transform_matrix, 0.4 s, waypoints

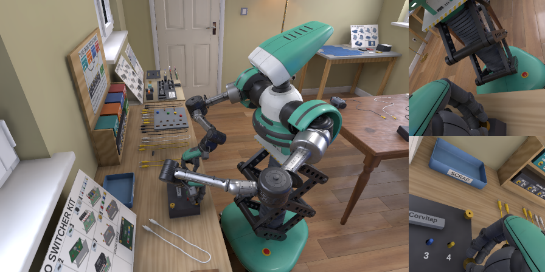R 455 -29 79, 1 1 -100, 80 -59 0, 4, tips 15 37 125, 24 57 125, 6 56 125, -10 40 66, -21 39 59. L 489 130 78, 2 -1 -100, 93 35 2, 3, tips 14 -37 125, 23 -56 126, 6 -53 124, -10 -40 66, -21 -39 60. Base. Camera 713 768 805, -31 -78 -54, -93 37 1
right matrix: 0.594 0.805 0.012 0.455 0.805 -0.594 0.009 -0.029 0.014 0.004 -1.000 0.079; gripper: 0.004; thumb: 0.015 0.037 0.125; index: 0.024 0.057 0.125; middle: 0.006 0.056 0.125; ring: -0.010 0.040 0.066; little: -0.021 0.039 0.059
left matrix: -0.355 0.935 0.019 0.489 0.935 0.355 -0.008 0.130 -0.014 0.015 -1.000 0.078; gripper: 0.003; thumb: 0.014 -0.037 0.125; index: 0.023 -0.056 0.126; middle: 0.006 -0.053 0.124; ring: -0.010 -0.040 0.066; little: -0.021 -0.039 0.060
base: 0.000 0.000 0.000

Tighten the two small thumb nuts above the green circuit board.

right matrix: 0.591 0.806 0.000 0.454 0.806 -0.591 0.007 -0.029 0.006 -0.004 -1.000 0.072; gripper: 0.007; thumb: 0.015 0.037 0.124; index: 0.024 0.056 0.125; middle: 0.007 0.065 0.130; ring: -0.010 0.041 0.066; little: -0.021 0.039 0.058
left matrix: -0.349 0.937 0.011 0.488 0.937 0.349 0.001 0.129 -0.003 0.011 -1.000 0.071; gripper: 0.014; thumb: 0.015 -0.037 0.124; index: 0.024 -0.057 0.125; middle: 0.007 -0.075 0.132; ring: -0.010 -0.040 0.067; little: -0.021 -0.039 0.059
